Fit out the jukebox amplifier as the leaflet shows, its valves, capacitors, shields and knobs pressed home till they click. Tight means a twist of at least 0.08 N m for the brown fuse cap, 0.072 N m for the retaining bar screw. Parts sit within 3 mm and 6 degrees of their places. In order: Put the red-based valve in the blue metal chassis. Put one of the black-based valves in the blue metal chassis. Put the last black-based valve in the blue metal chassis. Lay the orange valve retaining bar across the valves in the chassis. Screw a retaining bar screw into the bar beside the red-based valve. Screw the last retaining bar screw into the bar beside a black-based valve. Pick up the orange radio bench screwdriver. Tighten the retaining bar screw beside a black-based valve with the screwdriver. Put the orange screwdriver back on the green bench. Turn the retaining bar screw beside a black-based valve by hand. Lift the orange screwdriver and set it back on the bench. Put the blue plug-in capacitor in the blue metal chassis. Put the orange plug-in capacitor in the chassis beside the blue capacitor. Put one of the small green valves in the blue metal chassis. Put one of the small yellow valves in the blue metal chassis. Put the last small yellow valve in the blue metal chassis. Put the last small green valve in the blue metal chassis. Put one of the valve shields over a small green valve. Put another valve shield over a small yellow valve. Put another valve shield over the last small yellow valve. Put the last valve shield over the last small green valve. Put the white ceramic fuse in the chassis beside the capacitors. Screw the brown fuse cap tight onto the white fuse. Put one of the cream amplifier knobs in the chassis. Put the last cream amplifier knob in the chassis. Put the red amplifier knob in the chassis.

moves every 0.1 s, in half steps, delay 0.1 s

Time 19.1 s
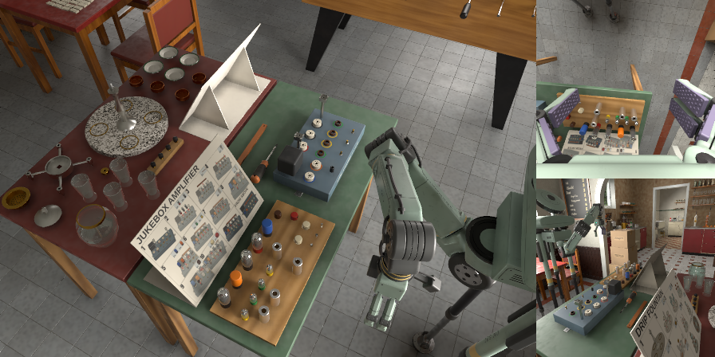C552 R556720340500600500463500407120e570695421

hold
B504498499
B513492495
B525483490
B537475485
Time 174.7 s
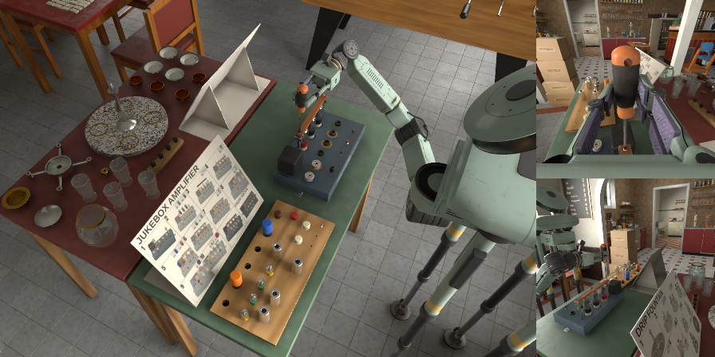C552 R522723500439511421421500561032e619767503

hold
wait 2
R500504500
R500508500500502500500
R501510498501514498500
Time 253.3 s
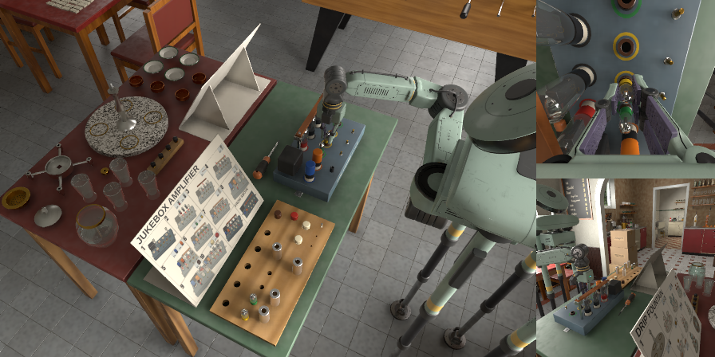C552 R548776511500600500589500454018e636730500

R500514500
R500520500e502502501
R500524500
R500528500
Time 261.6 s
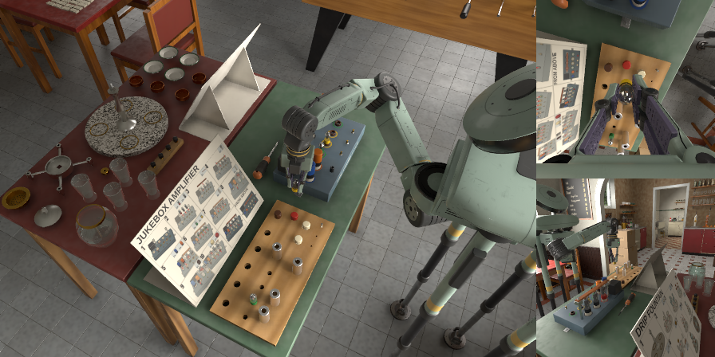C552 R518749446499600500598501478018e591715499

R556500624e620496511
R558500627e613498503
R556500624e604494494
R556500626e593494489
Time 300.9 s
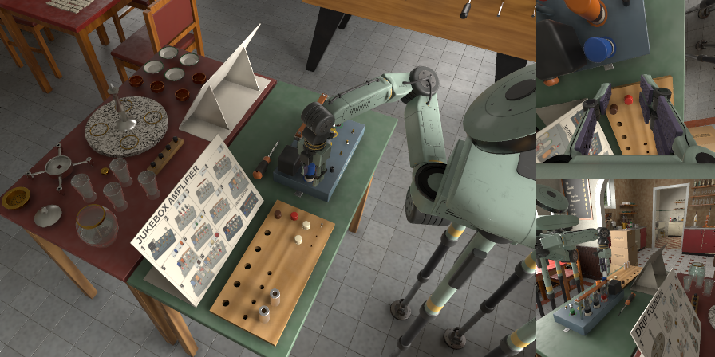C552 R526762449500600501577501436041e601711499

R456526369498486499500
R456526371498486501500
R458524371498486501500e368512454
R457522367498488501500e363520442
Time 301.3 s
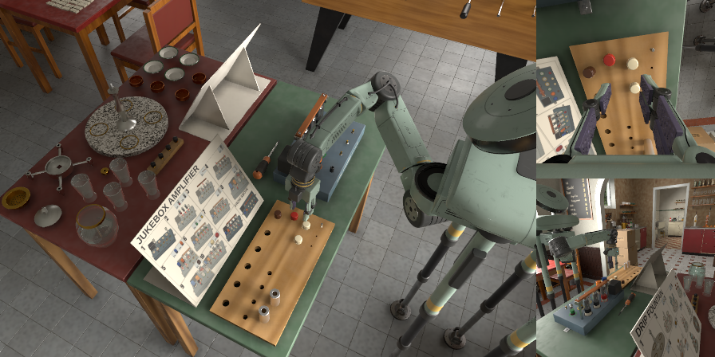C552 R517768420500600501583500444041e571713492

R456522369498490501500e375508427
R456518371499490502500e389496414
R458512371499492502500e398496404
R457512373498494501500e399526403
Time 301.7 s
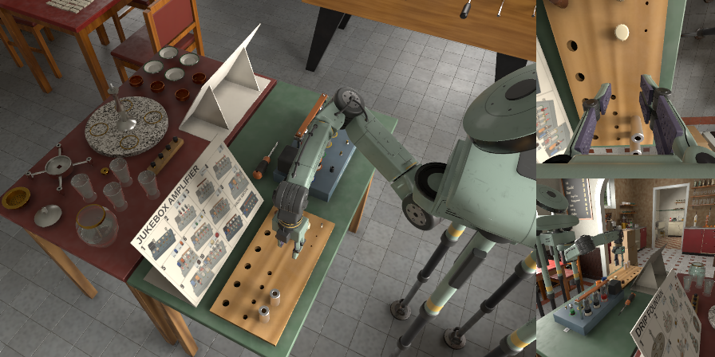C552 R508771392500600501587500451041e545713473

R459510382498494501500e413534404
R464510398e438514412
R472506423499498502500
R482502453499498502500
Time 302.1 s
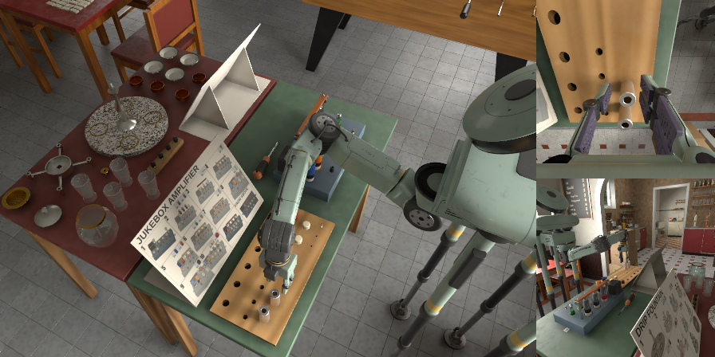C552 R500773370500600501588500453041e530717454

R491502481
R497502495
hold
hold
R498522501
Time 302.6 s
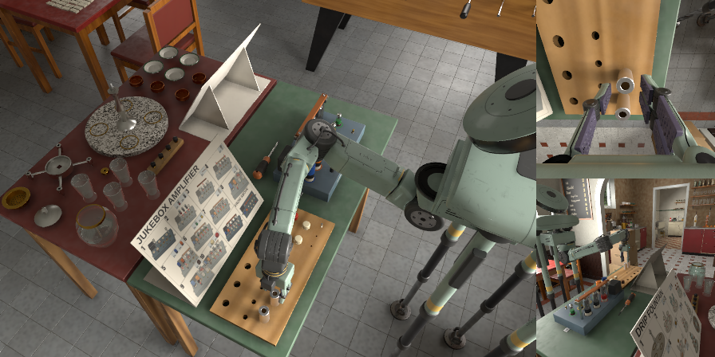C552 R499774367500600500589500454041e529718452

R498544501
R498544501
R500532500498500499473
R500518500
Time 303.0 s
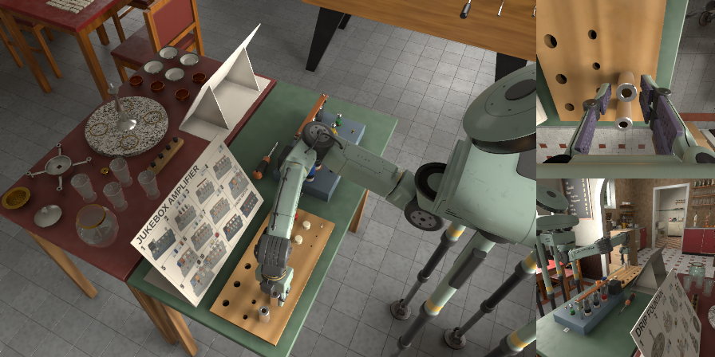C552 R499781367500600500589500454041e528723453

hold
hold
R500500500
hold
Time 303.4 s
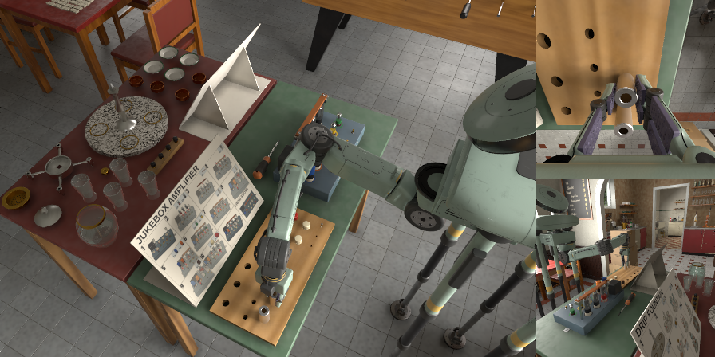C552 R499783367500600500589500454027e528723453

hold
R506480516e511482513
R514456537
R526426570500498500500
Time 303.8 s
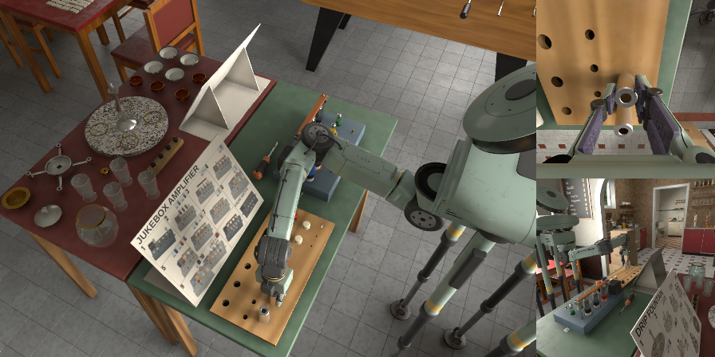C552 R499780370500600500589500454026e530720457

R537406596500496500500e565462579
R548400618501496498500e582462592
R556408626502494499500e590476592
R556440624502492499500e591498588
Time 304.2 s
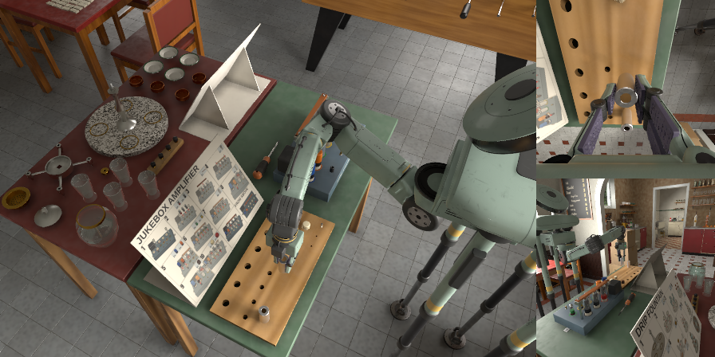C552 R508760391499600499590501456026e547714476

R556468624503492497500e594516585
R555488622501492496500e605518578
R556498624501492498500e625508573
R559500627502490499500e645498562
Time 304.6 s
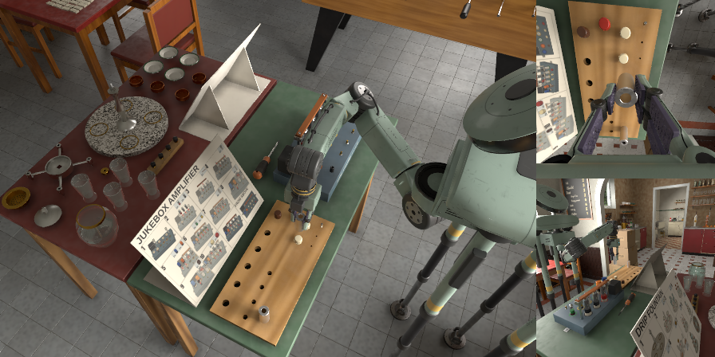C552 R521754418499600499592501462026e572717494

R558500625502488499500e645502547
R556500624501486498500e647502531
R554502625501486498500e648494515
R553500629502488499500e648486498
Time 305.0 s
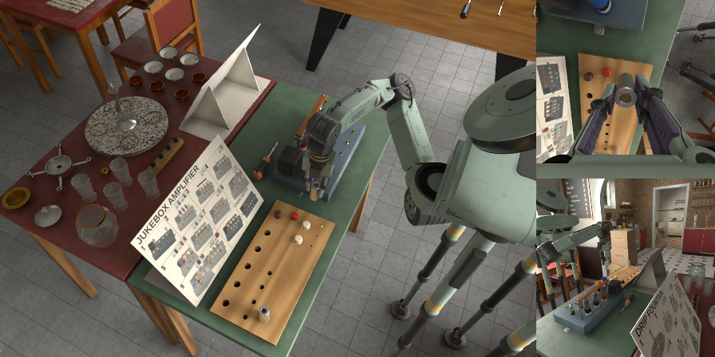C552 R533754445499600499596501470026e605717501

R551500627502488499500e627496491
R549500628502488499500e613500484
R544502631501490498500e598492476
R537500631502492501500e577494476
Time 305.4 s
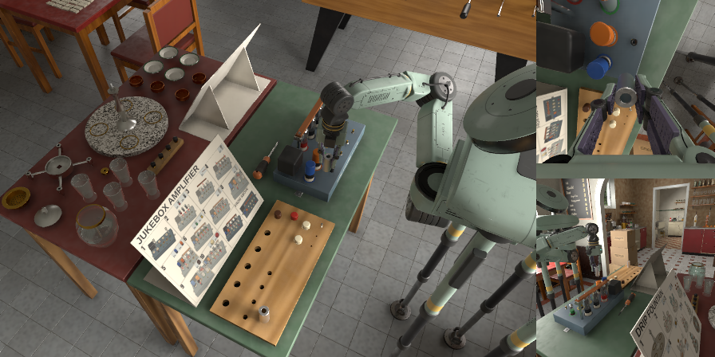C552 R544754473500600499598500479026e630716498

R533500632502492501500e554506484
R530502635502494499500e538492484
R524502634502496499500e519494491
R518506626502496501500e504508501
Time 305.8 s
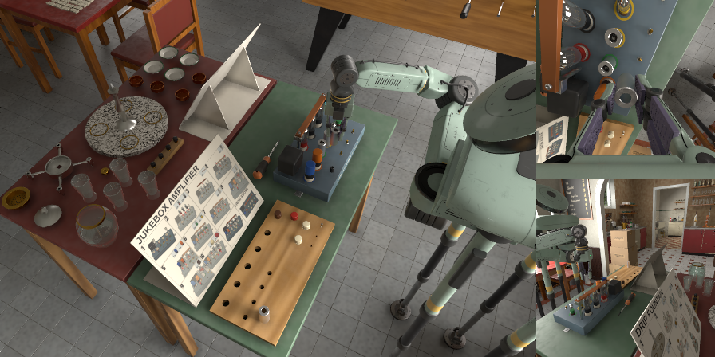C552 R552754502500600499599500484026e639716495

R511512607502496501500e493516509
R505512578e489512509
R500510550e490506506
R498506522e495504503
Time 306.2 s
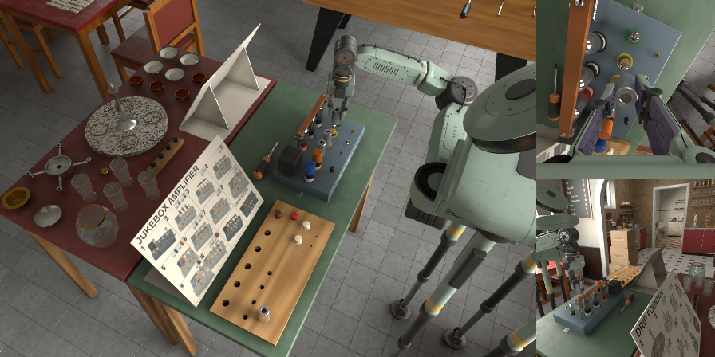C552 R554756522500600499599500486026e637719496

hold
hold
hold
R500516500
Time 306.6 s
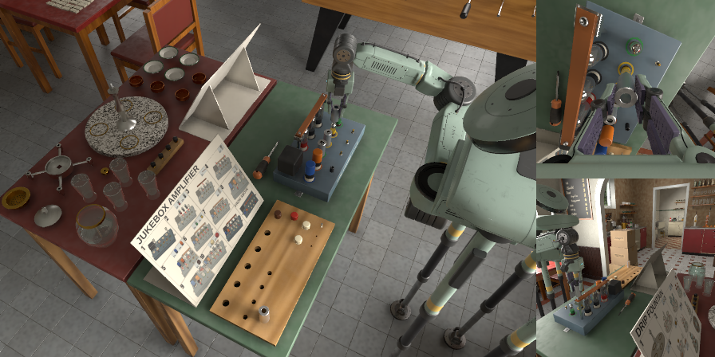C552 R554756524500600500599500486026e637719497

R498532499
R498538499
R500538500
R500540500e508516502
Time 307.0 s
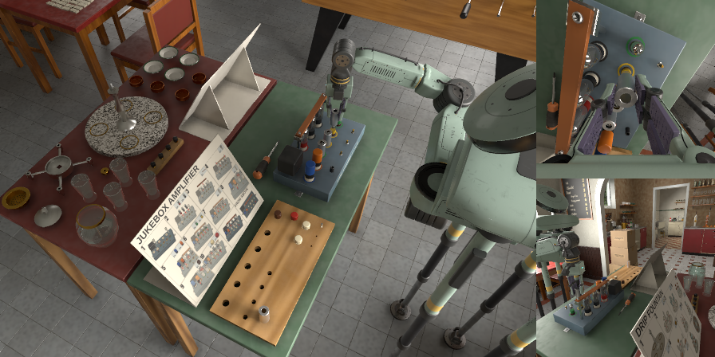C552 R554763524500600500599500486026e638723498

R500542500e508514500
R500538500500514500500
R500528500500530500500
R500514500500536500500
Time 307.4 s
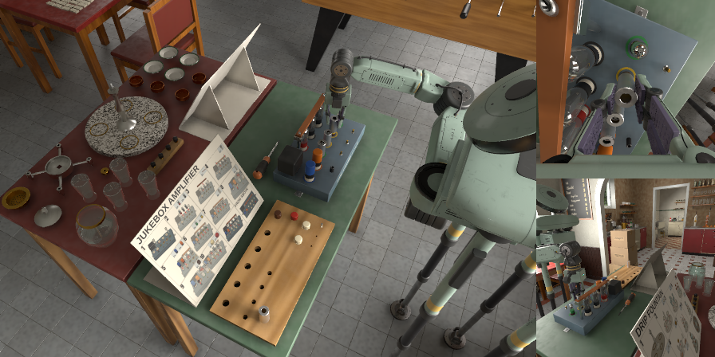C552 R554771524500600500598500479026e639726498

R500506500500536500500
R498504499500536500500e503490497
R499506498500538500500
R501506498500538500500
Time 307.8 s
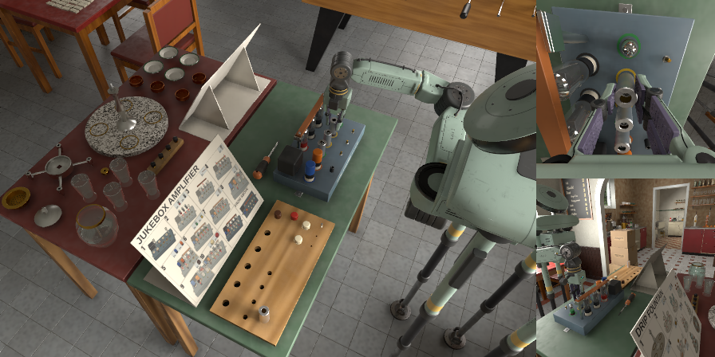C552 R554772524500600500588500453026e639725497

R502500501500536500500
R501500502500536500500e503488497
R501502502500534500500
R500502500500520500500
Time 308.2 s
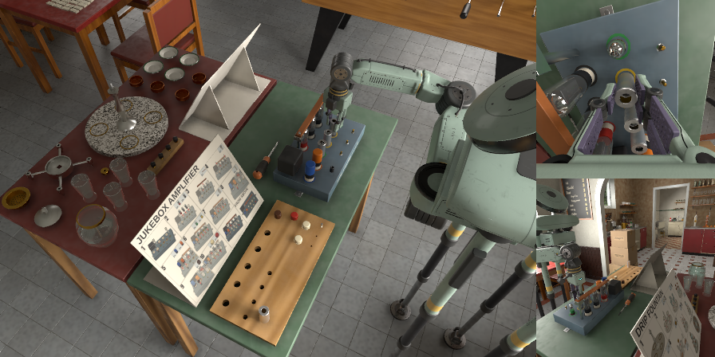C552 R554773524500600500572500430026e640723497

R498502499
R498502499
R500500500500500500500
R500500500
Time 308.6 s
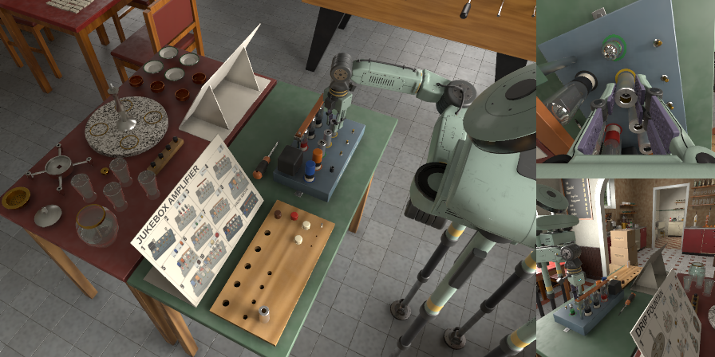C552 R554773524500600500568500426026e640723497

hold
R500502500
R500508500
R500516500
R500520500
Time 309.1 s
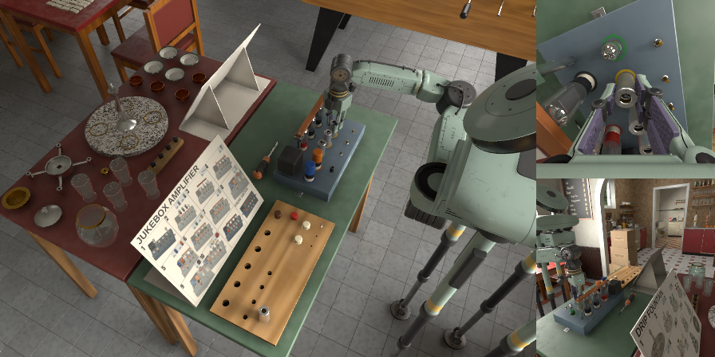C552 R554774524500600500568500426026e640724497

R500526500
R500528500
hold
R498514499
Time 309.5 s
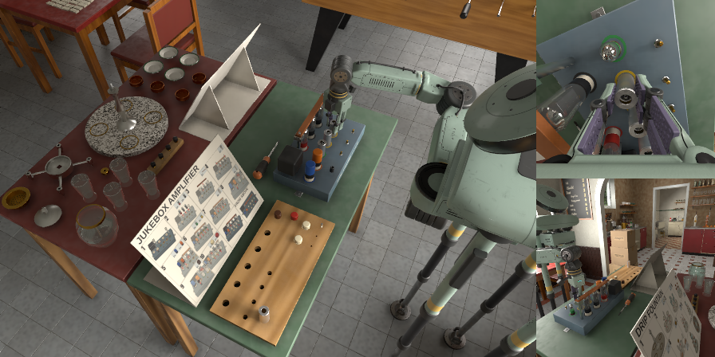C552 R554775524500600500567500426027e640725497

R498506499
hold
hold
R498504499500500500512
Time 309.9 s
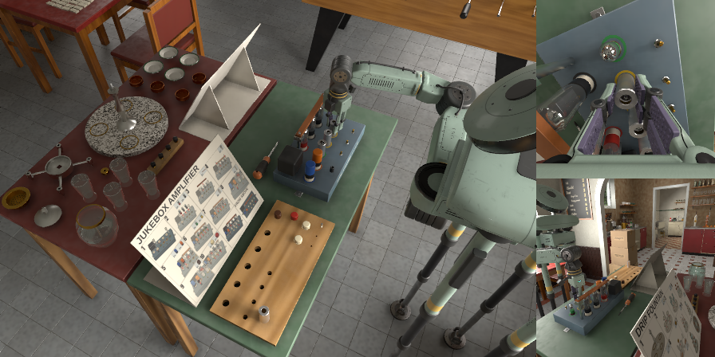C552 R554775524500600500567500426026e640725497

R498502499
hold
hold
hold
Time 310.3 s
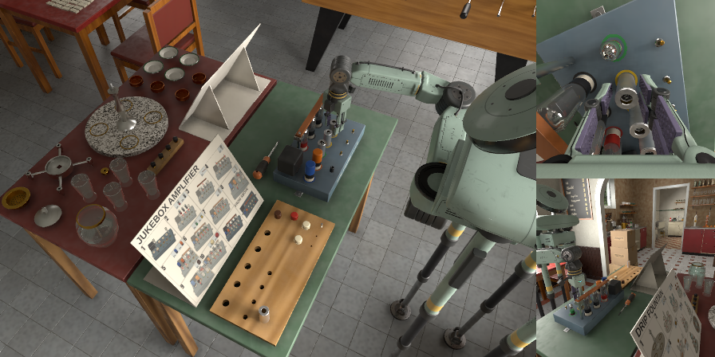C552 R554776524500600500567500426039e640725497

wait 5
R502502501
hold
hold
hold
R500480500e499484496
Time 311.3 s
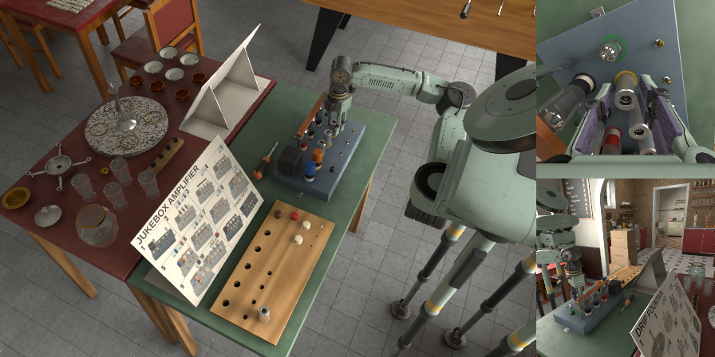C552 R554776524500600500567500426039e640725497

R501458498e498474493
R496440491e493470494
R492434477e491468493
R480452446500498500500e491470493
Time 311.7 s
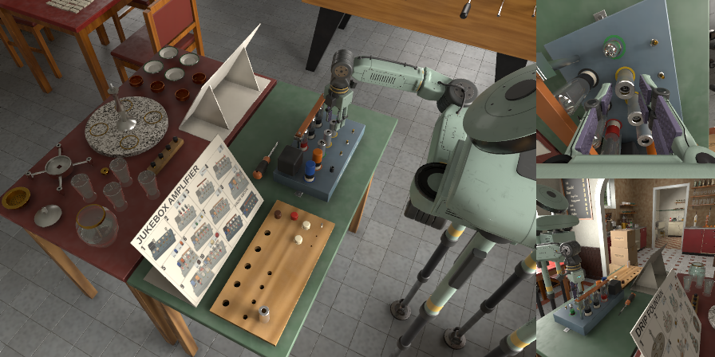C552 R553766522500600500567500426039e639718496

R468480416e488478497
R460494393500496500500e479480500
R456500377498496499500e470478502
R454500370498496499500e459478505
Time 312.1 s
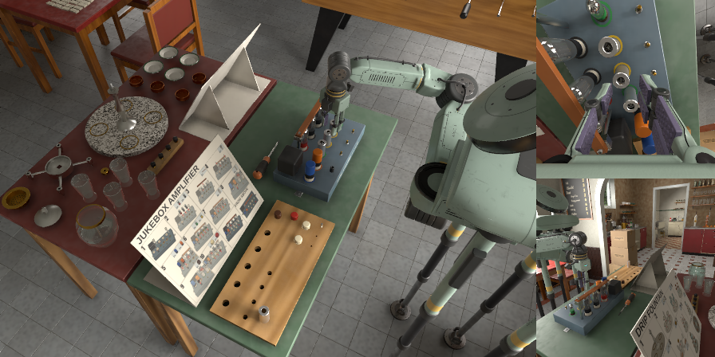C552 R546761503500600501569501428039e634713495

R452500368498494499503e448476506
R451502372498492501500e433500516
R452502370498492501500e417508520
R453502372498492499500e409494512
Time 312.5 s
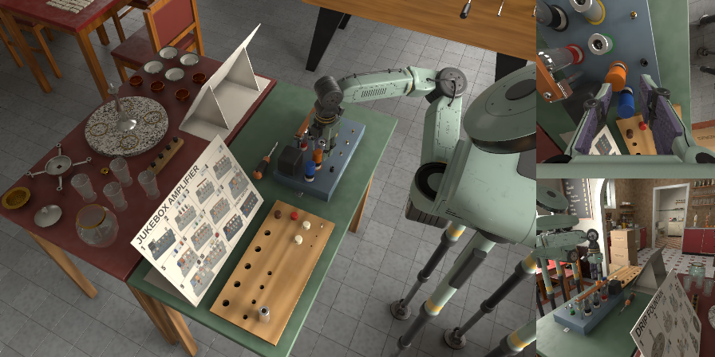C552 R536761474500600501572501431042e620711498

R454504370498490499500e391504509
R452508370498488501500e383506502
R451512372498488501500e373510495
R451514372499488502500e366514483
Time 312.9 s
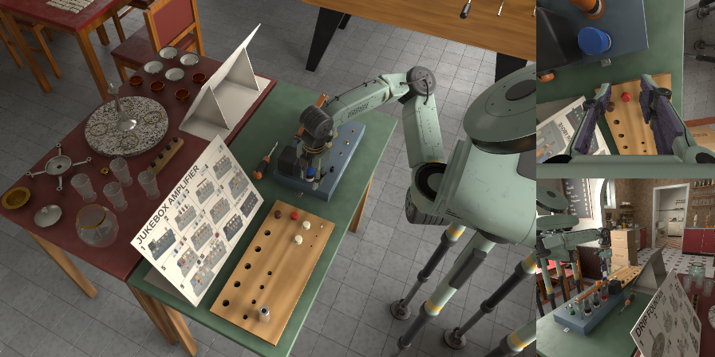C552 R525762446500600501578500437042e595711498

R452516370498486501500e364510467
R451520372498488501500e360520458
R451522372498490501500e365518443
R452524370498490501500e375504427
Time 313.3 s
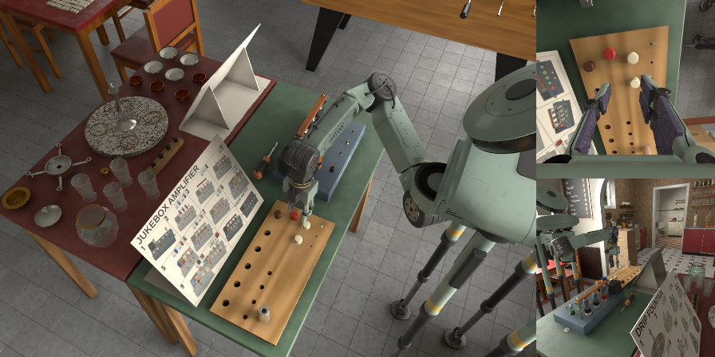C552 R515766418500600500583500444042e564714489

R453520372499490502500e389494414
R452518370499492502500e391508407
R450516369498494501500e393532401
R451516372498494501500e407526395
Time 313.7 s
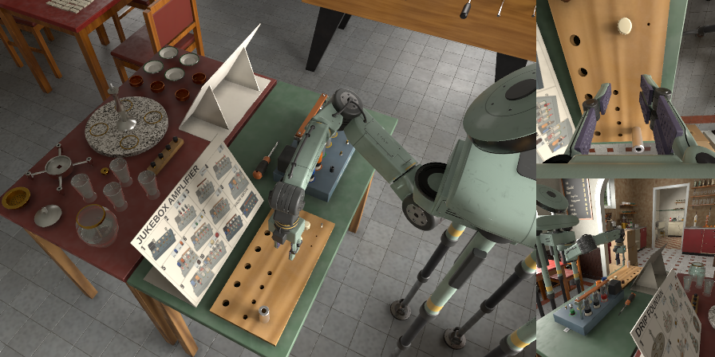C552 R505770390500600501586500450042e540716469

R453514374499494502500e425510389
R456510384499496502500e441508394
R460508393e453508401
R469506425498498501500e472506430
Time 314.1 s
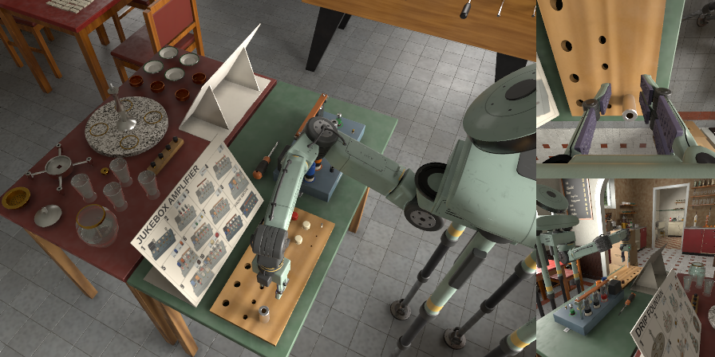C552 R495773364501600501588500453042e526718445

R482502455
R491500481
hold
R498502501499500502500
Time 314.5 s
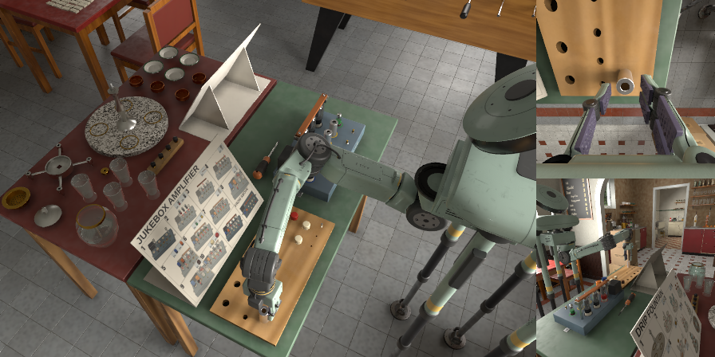C552 R492773355500600500589500454042e524718439

hold
R498504499
R498522499
R498542501
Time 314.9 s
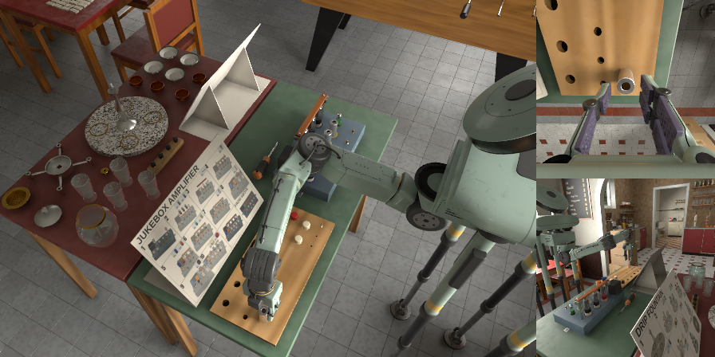C552 R491774355500600500589500454042e523719439

R499544502
R499534502500500500473
R498518499
R500508500
